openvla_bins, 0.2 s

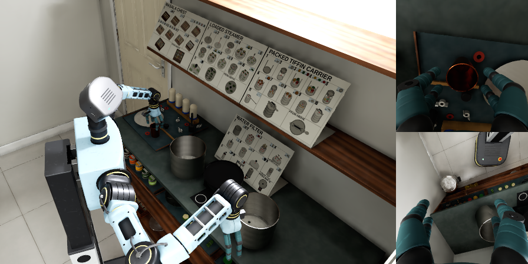R 93 355 1054, -5 78 62, -34 -60 73, 112, tips 19 -66 131, 19 66 131, -19 66 131, -19 -66 131. L -276 -49 1997, -5 78 62, -70 -47 54, 74, tips 19 45 131, 19 -45 131, -19 -45 131, -19 45 131. Base. Camera 1317, 5 -78 -62

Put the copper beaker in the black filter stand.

128 128 128 128 128 128 255 128 128 128 128 128 128 128 128 128 128 128 128 127 135 133 128 128 128 169 128 128 128 128 128 128 128 128 128 128 128 128 128 128 128
